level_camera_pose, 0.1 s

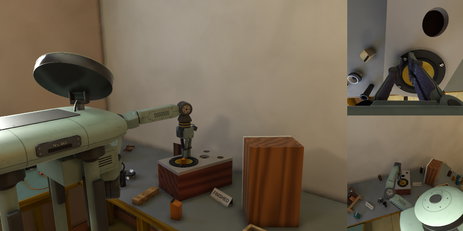R 47 527 1481, 0 100 0, 66 0 -75, 14. Base. Camera 701, -1 21 98, 100 3 0
R512632620500600500566500425014 B500500500

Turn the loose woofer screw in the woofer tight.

R512632620500600500594500466014
